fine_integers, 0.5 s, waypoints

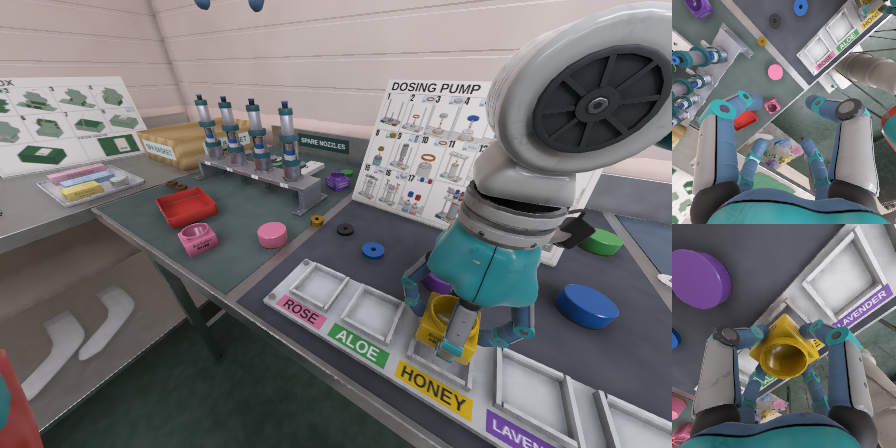R 338 13 58, 0 0 -100, -100 1 0, 48, tips 0 -30 123, 31 0 123, 0 31 123, -31 0 123. L 370 311 353, 0 0 -100, 0 -100 0, 64, tips 0 39 123, 39 0 123, 0 -39 123, -39 0 123. Base. Head 31 34. Camera 152 46 284, 70 43 -57, 52 -85 0
33778,1312,5849,-22064,22313,36,4790,0,-3028,12280,3069,0,12291,0,3102,12289,-3061,0,12291,36951,31148,35289,31400,7,58,6441,0,3903,12288,3895,0,12311,0,-3877,12312,-3894,0,12312,0,0,0,5457,6018

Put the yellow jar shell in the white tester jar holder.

33580,1028,5012,-22362,22042,-81,3323,0,-1919,11934,1391,0,11738,0,1429,11737,-1442,0,11752,36985,31110,35325,31423,6,4,6496,0,3929,12291,3930,0,12316,0,-3913,12317,-3930,0,12316,1,0,0,5436,6018
